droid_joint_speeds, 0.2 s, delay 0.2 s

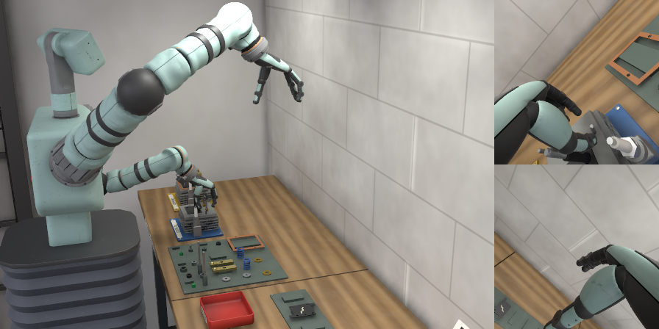R joints 130 79 -96 89 -106 95 -172, 485 -283 1464, 0 0 -100, 100 0 0, 81, tips 13 -10 103, 18 89 104, 3 90 105. L joints 1 32 -4 119 49 -94 51, 405 316 983, 0 -1 -100, -100 -7 0, 19, tips 13 -17 104, 13 -62 105, 5 -36 62. Torso joints 406. Base. Camera 85 -1639 1756, 22 93 -30, 97 -24 -3

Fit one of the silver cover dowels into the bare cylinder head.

[0.00, 0.00, 0.00, 0.00, 0.00, 0.00, 0.00, 0.00, 0.000, 0.000, 0.000, 0.000, 0.000, 0.000, 0.000, 0.000, 0.000, 0.00, 0.00, 0.00, 0.00, 0.00, 0.00, 0.00, 0.87, 0.001, 0.016, 0.005, 0.000, -0.007, 0.005, 0.000, 0.000, 0.015, 0.000, 0.000, 0.000, 0.00]
